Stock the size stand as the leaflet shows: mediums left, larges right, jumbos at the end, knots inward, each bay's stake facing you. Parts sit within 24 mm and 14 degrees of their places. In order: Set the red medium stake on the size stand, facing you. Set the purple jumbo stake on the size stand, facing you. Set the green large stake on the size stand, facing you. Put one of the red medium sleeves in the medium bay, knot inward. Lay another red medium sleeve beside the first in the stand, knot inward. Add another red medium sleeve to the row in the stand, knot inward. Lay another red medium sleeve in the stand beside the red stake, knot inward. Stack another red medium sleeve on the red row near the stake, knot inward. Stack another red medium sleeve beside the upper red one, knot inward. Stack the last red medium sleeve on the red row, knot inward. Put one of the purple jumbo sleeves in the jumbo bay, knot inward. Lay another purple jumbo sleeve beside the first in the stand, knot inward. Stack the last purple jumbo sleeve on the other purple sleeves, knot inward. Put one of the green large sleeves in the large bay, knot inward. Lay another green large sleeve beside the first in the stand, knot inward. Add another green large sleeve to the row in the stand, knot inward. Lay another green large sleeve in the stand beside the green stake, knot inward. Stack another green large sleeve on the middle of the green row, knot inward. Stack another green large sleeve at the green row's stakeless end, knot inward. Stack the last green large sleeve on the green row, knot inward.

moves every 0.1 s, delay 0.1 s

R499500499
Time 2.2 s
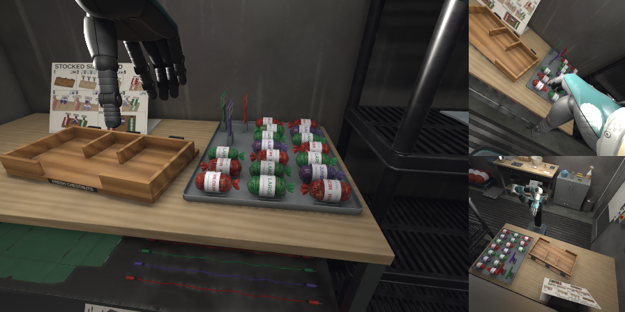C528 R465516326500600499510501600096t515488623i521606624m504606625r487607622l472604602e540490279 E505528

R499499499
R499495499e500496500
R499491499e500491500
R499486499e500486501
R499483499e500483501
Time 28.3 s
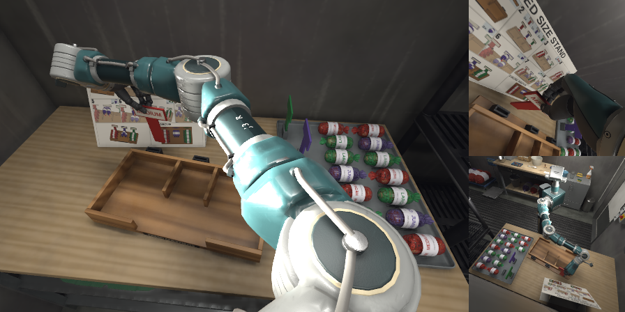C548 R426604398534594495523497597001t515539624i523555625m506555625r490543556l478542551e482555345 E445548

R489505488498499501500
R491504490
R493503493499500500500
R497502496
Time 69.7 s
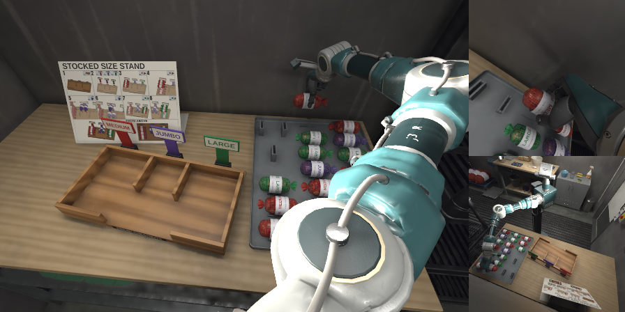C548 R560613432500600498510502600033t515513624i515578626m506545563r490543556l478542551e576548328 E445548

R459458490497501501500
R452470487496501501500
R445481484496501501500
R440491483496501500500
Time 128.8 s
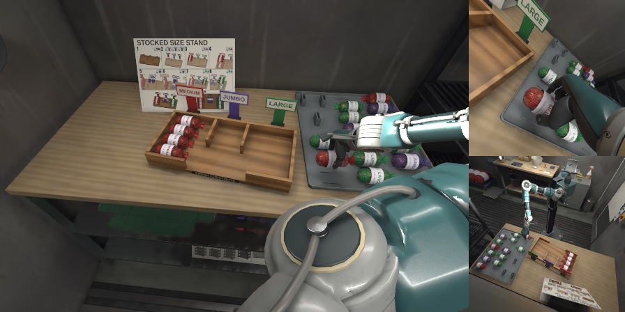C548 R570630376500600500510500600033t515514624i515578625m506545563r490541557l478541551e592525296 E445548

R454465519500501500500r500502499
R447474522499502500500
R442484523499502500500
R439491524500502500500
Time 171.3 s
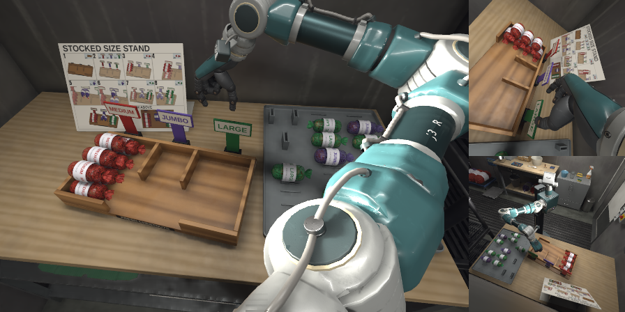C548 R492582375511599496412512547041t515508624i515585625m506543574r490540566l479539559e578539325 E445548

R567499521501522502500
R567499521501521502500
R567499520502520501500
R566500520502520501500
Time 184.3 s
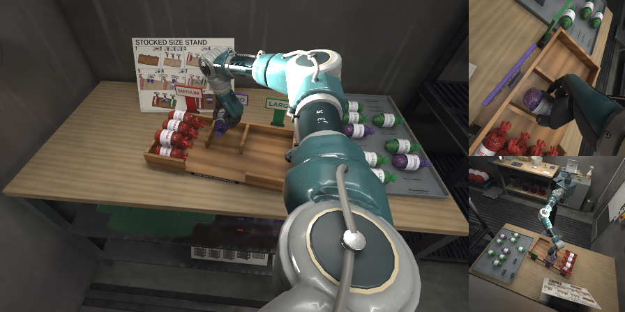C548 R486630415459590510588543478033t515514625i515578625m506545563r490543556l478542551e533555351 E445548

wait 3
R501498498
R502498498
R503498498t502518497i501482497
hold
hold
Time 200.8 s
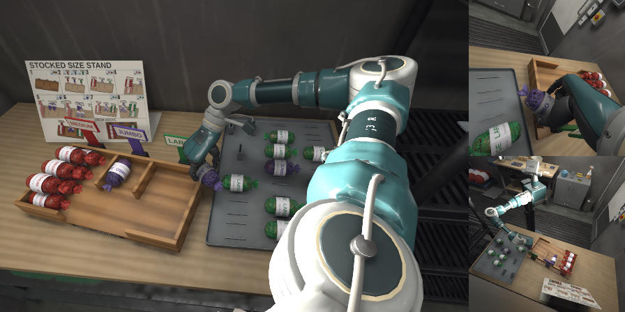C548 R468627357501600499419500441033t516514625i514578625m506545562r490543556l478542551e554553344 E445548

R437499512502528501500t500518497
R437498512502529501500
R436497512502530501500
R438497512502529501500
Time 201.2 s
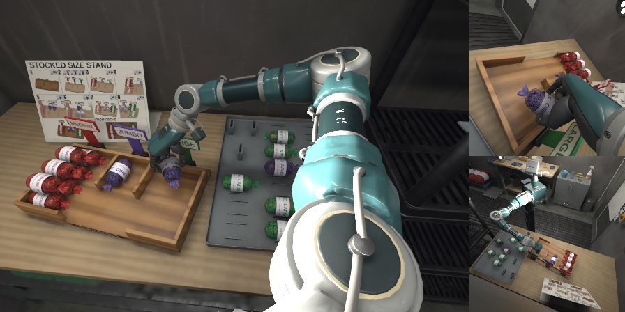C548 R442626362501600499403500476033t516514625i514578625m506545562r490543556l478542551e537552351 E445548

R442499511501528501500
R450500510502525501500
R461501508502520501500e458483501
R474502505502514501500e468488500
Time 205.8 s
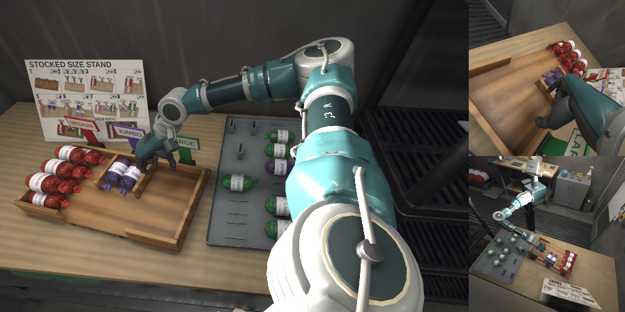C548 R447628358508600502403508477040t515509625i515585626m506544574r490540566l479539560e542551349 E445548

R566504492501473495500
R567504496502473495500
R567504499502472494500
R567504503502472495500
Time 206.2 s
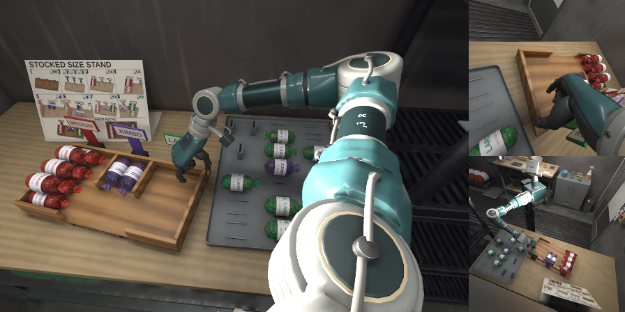C548 R474630357512599509419515443040t515509625i515585626m506544574r490540566l479539560e558553342 E445548

R566504507503472495500
R566504511503473496500
R565504514504473496500
R565504518504473496500e522506481
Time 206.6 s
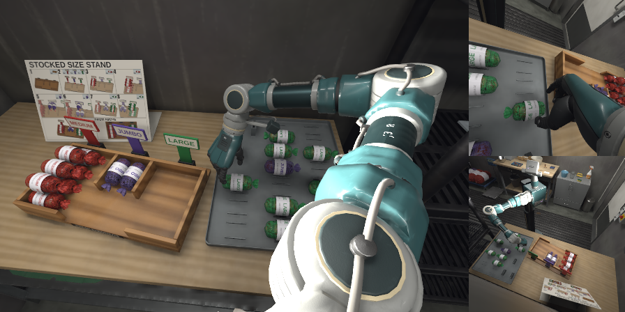C548 R500632361511598519447521418040t515509625i515585626m506544574r490540566l479539560e570554334 E445548

R564504521504474496500e520507482
R560505522504475497500e516506485
R555506522504477498500e512502488
R545507519503482498500e508501492
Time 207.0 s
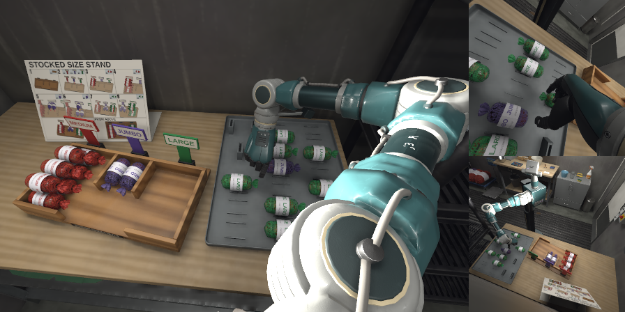C548 R523634370505596527479528406040t515509625i515585626m506544574r490540566l479539560e577556327 E445548

R533506515503487498500e504500496
R520506509502492498500e500500500
R511505504501495499500e500499500
R504503501e499500501
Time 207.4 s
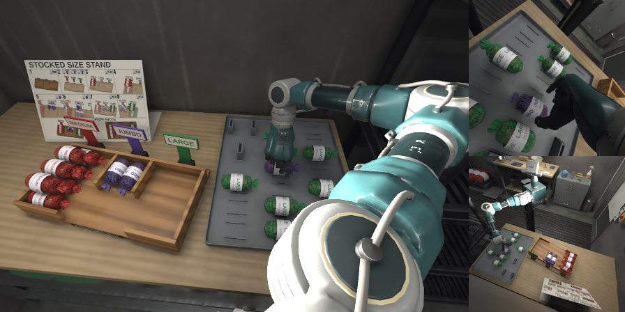C548 R533636375502595530492530405040t515509625i515585626m506544574r490540566l479539560e579556326 E445548

hold
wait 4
R499500499
hold
hold
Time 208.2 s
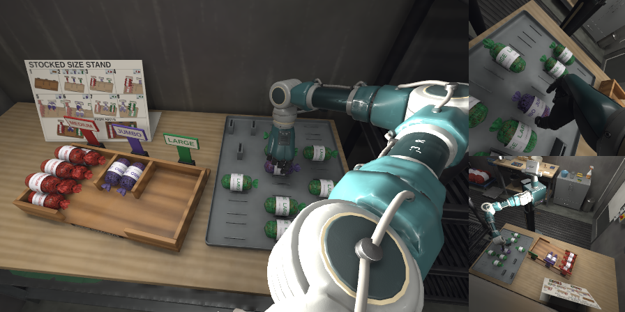C548 R533637375502595530493531405040t515509625i515585626m506544574r490540566l479539560e579556326 E445548

hold
R500506500
R501514502
R502521505
R502524506
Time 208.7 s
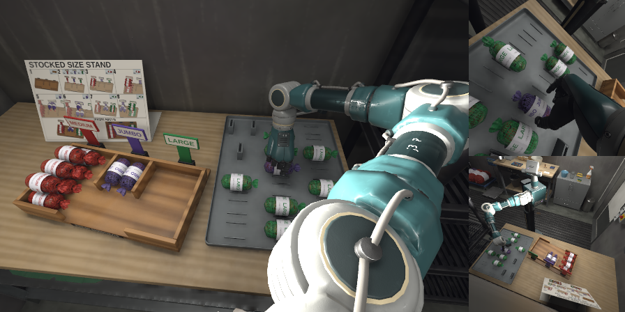C548 R533641376502595530493530405040t515509625i515585626m506544574r490540566l479539560e576556328 E445548

R501521506
R500514504501501500500t499502500i500498500
R500507502t499504500i500496500
R500504499t500504500i500496500
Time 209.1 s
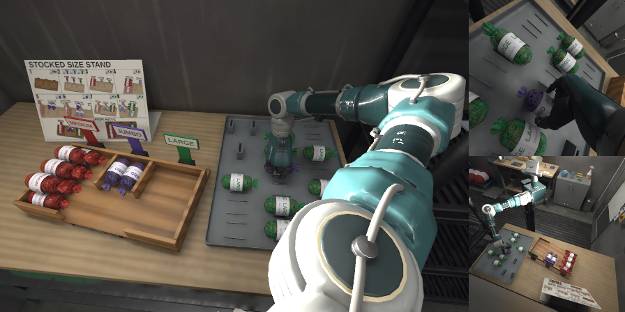C548 R534648378503595531492531405039t515510625i515584626m506544574r490540566l479539560e573555331 E445548

Rt500503500i500495500
Rt500499500i500495500
Ri500499500
Rt501506499i501494499r500500499l500500499
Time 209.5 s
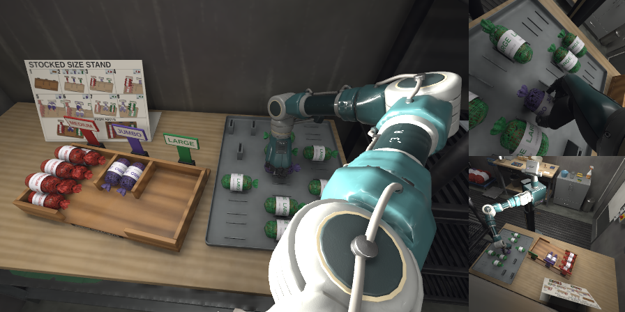C548 R534649379503595531492531405036t515511625i515580626m506544574r490540566l479539560e573555332 E445548

Rt501515499i501489499m500500497r500500497l500500497
Rt501519498i502484498l501500497
Rt501517498m500500497r500500497
Rt501519497i502482497m500500497r500500497l501501497
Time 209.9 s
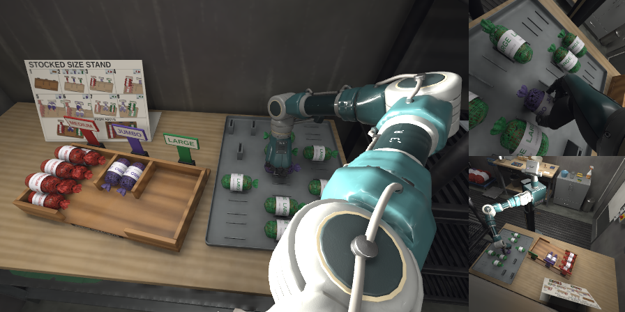C548 R534649379503595531492531405033t515513625i515578625m506544571r490540563l479539557e573555332 E445548

R500499498m500500497
R500494497m500500497r500500497l500500498
R500488495m500500497r500500497l500500498
R497478491
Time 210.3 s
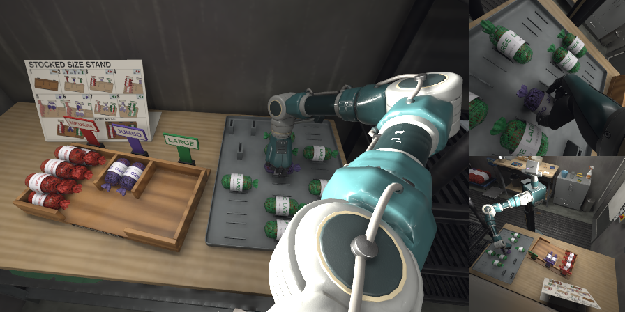C548 R534648378503595531492531405032t515514624i515578625m506544567r490540560l479540554e574555330 E445548

R494471488m500500497r500501498l500501498
R485464483500502500500e511503489
R476462480500503500500e507505492
R463466478499505500500m500501498r499501499l500501499
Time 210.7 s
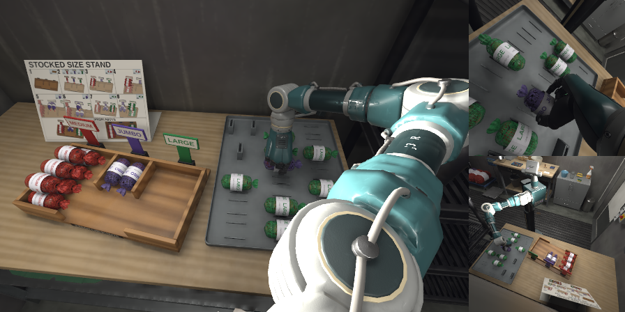C548 R530636373503595531491531405032t515514624i515578625m506544564r490541558l479541552e579556326 E445548

R453474478499508500500
R444483478499511500500
R438488478499513500500r500501499
R435493480499516501500
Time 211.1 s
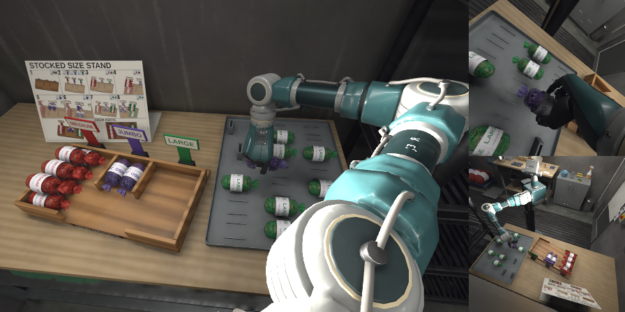C548 R511627364507595529479530407033t515514624i515578625m506545563r490542557l478541551e572555332 E445548

R434496483499519501500
R434498486499521501500
R433498488499523502500
R432497492499525502500
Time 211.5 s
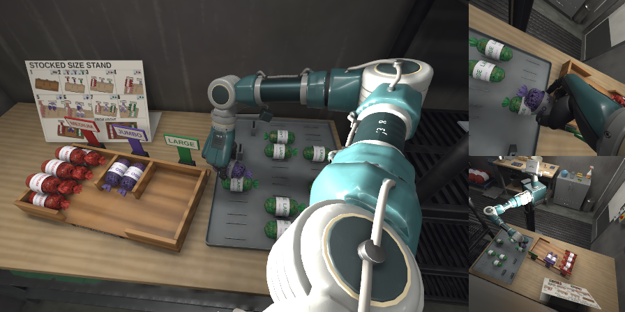C548 R484626358514596524456528415033t515514624i515578625m506545562r490542556l478541551e557552343 E445548

R432496496499527502500
R432495500499529503500
R433493503500531503500e454493513
R434492506500532503500e452492511
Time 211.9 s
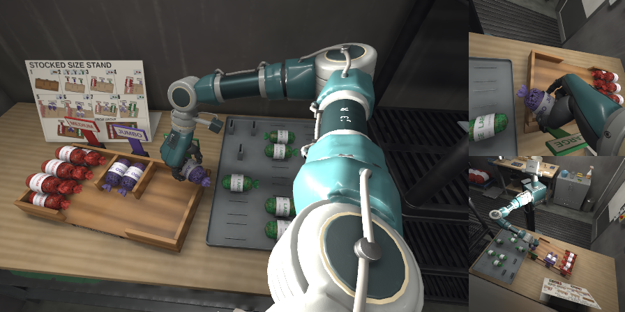C548 R457624357520597515426525437033t515514624i515578625m506545562r490542556l478541551e538550350 E445548

R434491509500533503500e451492508
R435492513500534504500e451492505
R437491516501534504500
R441492517501533504500
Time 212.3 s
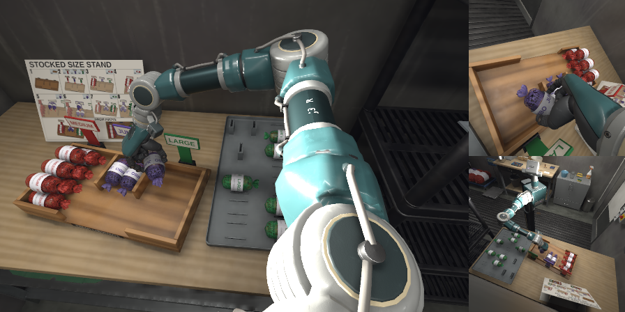C548 R431621360521598504405522476033t515514624i515578625m506545562r490542556l478541551e518546353 E445548

R447495517501531503500
R457498515502526503500e462495495
R468500512502520503500
R481501508502512502500
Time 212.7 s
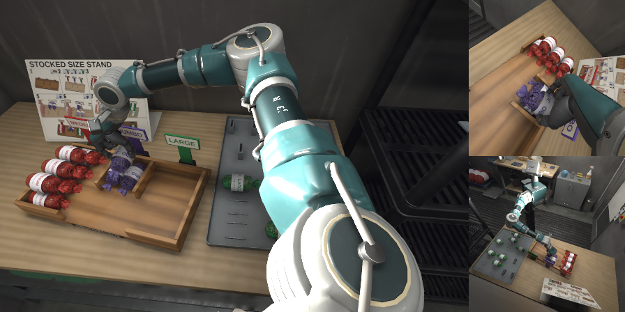C548 R411619366519598496403519515033t515514624i515578625m506545562r490542556l478541551e503544351 E445548

R491502504501506501500
hold
hold
hold
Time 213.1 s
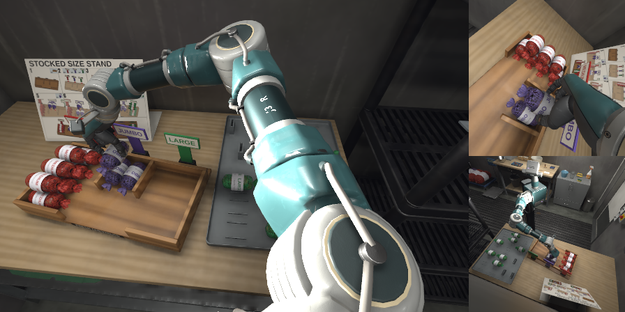C548 R407620368517598496404518522033t515514624i515578625m506545562r490542556l478541551e500544351 E445548

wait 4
R501499498
hold
R501499498500501500500
hold
hold
R500505499
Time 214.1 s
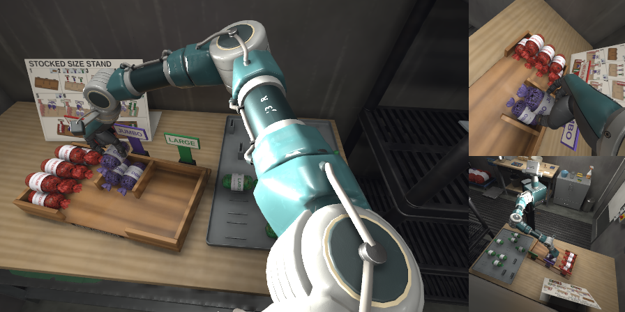C548 R407620368517598496404518523033t515514624i515578625m506545562r490542556l478541551e501544351 E445548

R500512499
R500520499
R500522499
R500519499
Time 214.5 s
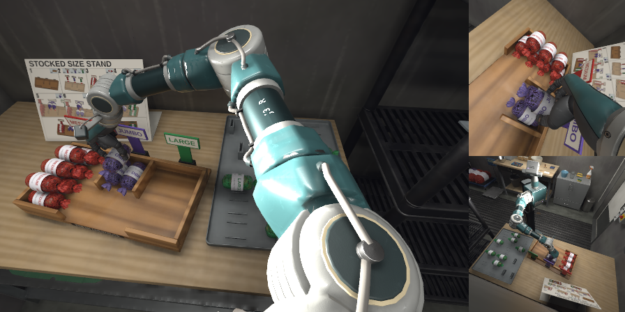C548 R407626368517598495404518523033t515514624i515578625m506545562r490542556l478541551e499548351 E445548

R500513499t502514498i501486498
R500507498t500505500i500495500
R500503498t500499500i500501500
Ri500501500
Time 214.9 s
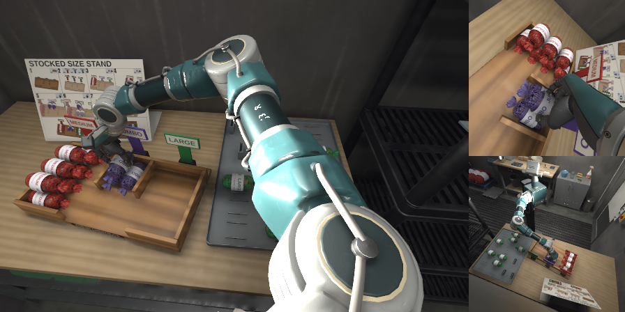C548 R407632368517598496404517523034t516513624i515580626m506545562r490542556l478541551e498550351 E445548

R501500498t500498500i501501500
Rt500498500i500502500
Rt500497500i500502500
Rt500498500i500502500m500500501
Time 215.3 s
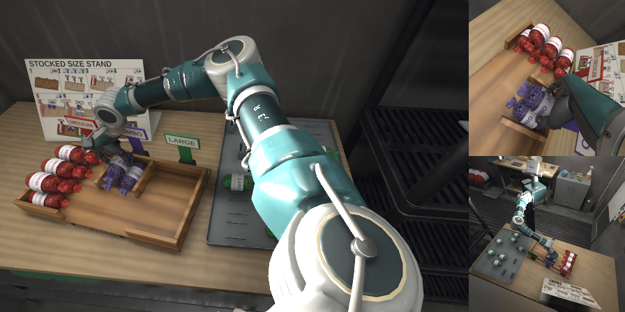C548 R407632368517598496404518523037t515511624i515582626m506545562r490542556l478541551e498550351 E445548

Rt500499500m500499505r500498503l501498503
Rm500498507r500498506l500498505
Rm500498508r500499505l500499504
Rm500500506l500500502
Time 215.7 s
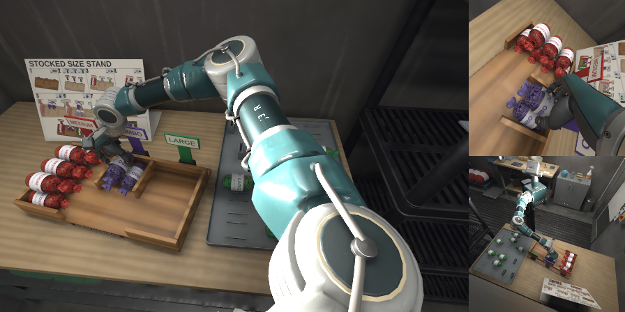C548 R407632368517598495404518523039t515510624i515583626m506543568r490540561l478539555e498550351 E445548

R500494499t500501500m500501504r500500502l501500502
R499488499r500500502e499493499
R501481497500498500500m500500501r500500502l500500502
R506476493500495501500t500499500i500501500m500500501r500500502l500500502
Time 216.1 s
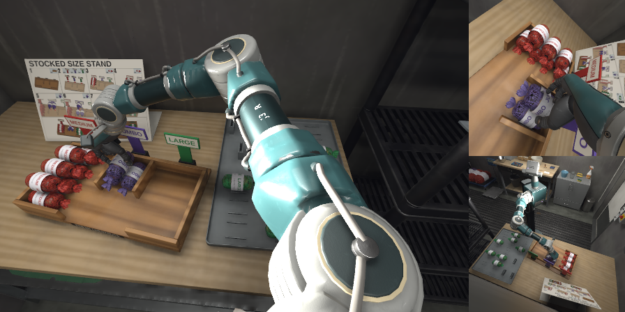C548 R407628368517598496404517523038t515510624i515583626m506544573r490540563l479539557e498547351 E445548

R516473488500490501500r500500502
R526474483500484501500
R538480477500478502500r500500501l501500501e544496505
R548487474499473503500e550502504
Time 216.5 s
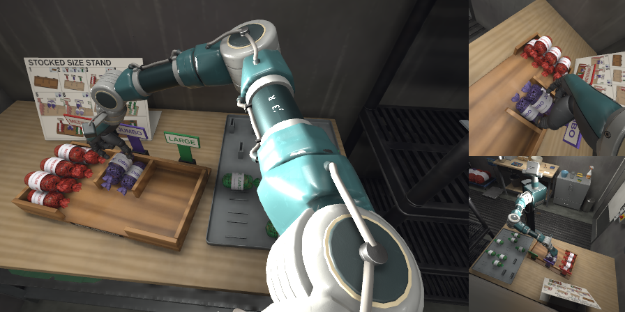C548 R414618364516599499401516507040t515509624i515584626m506544574r490540566l478539559e512543353 E445548

R555493474499470503500e554508501
R558497476498468502500e553512497
R560498481498468502500e553510493
R561499486498467502500
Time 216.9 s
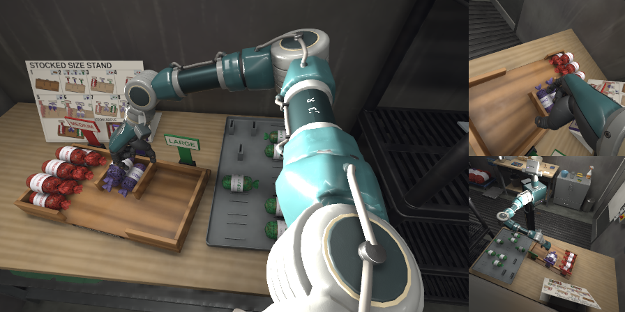C548 R436617354511599504407511466040t515509624i515584626m506544574r490540566l479539560e533548351 E445548

R562500491497467502500
R562502496497467502500
R561506503497468501500
R559511508497468501500
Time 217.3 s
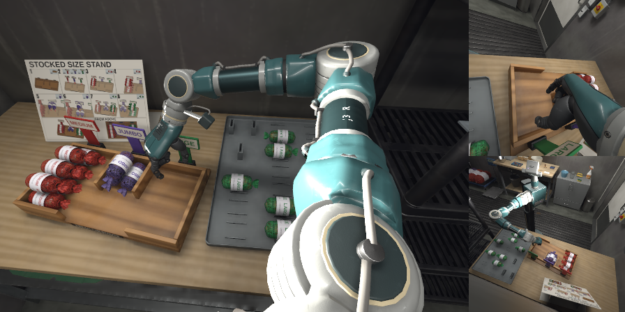C548 R460617352504600506431507428040t515509624i515584626m506544574r490540566l479539560e550551346 E445548

R557517512496469500500
R556522515496471500500
R552526517497474500500
R547528516497476500500
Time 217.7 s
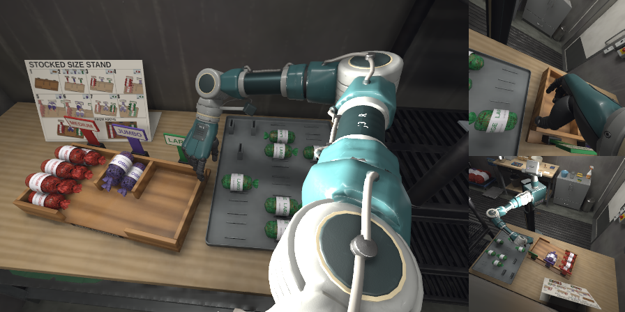C548 R482624357500600503466503406040t515509624i515584626m506544574r490540566l479539560e556553344 E445548

R537525513498480499500
R527521509498485499500
R516515505499491499500
R509509502
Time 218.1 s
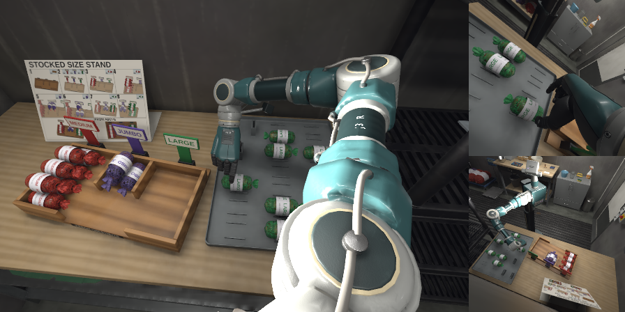C548 R496634362500600499491499400040t515509624i515584626m506544574r490540566l479539560e554554344 E445548

R504504500
R502501499501500500500
hold
hold
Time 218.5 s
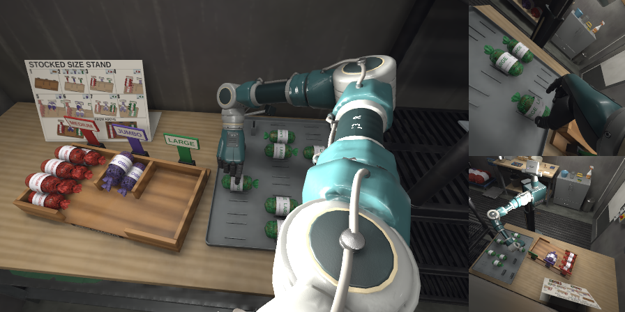C548 R498636363500600500493500400040t515509624i515584626m506544574r490540566l479539560e554555344 E445548

R499499498500500500500
hold
hold
hold
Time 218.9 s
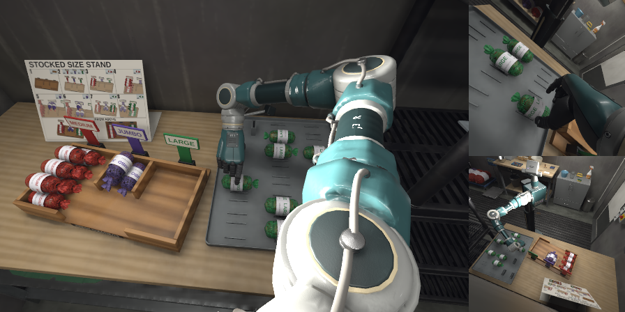C548 R497636363500600500493500400040t515509624i515584626m506544574r490540566l479539560e554555344 E445548

R501506499
R502514499
R502522499e491500505
R501525499
R500521499
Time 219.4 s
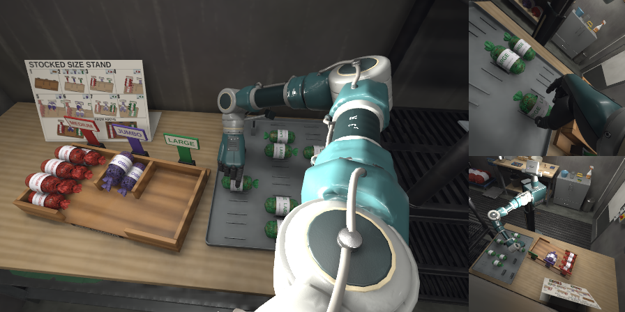C548 R498643363500600500493500400040t515509624i515584626m506544574r490540566l479539560e551555346 E445548

R501516498t500502500i500498500
R501508498t500504500i500496500
R501504498t500504500
Rt500499500i500496500
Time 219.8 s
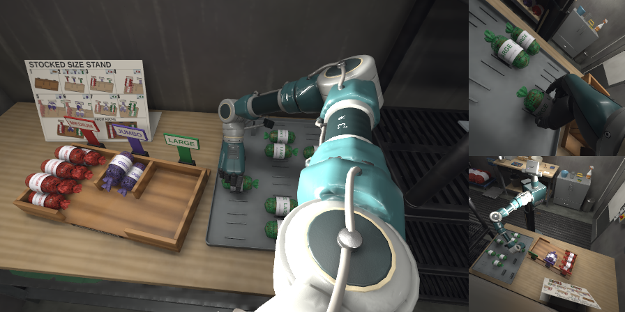C548 R498649363500600500493500400036t515511625i515581626m506544574r490540566l479539560e549556347 E445548

R500500499500501500500i500495500
Rt499500500i500499500
Rt500508499i500494499m500500499r500500499l500500499
R500499498t501515499i501488498m500500497r500500497l500500497
